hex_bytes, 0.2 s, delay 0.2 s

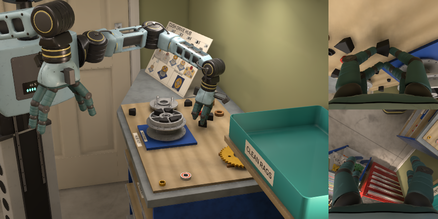R -227 414 876, 0 100 0, 72 0 70, 112, tips 19 -66 131, 19 66 131, -19 66 131, -19 -66 131. L 142 734 1540, -19 98 8, -39 0 -92, 24, tips 18 19 130, 19 -21 131, -19 -6 127, -19 7 127. Base. Camera 785, 0 41 91, 100 0 0

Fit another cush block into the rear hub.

8008008008008008000008008008008008008008008008008008008006A495A6EE8357FE927EBE800800800800800800800800800800800800800800800
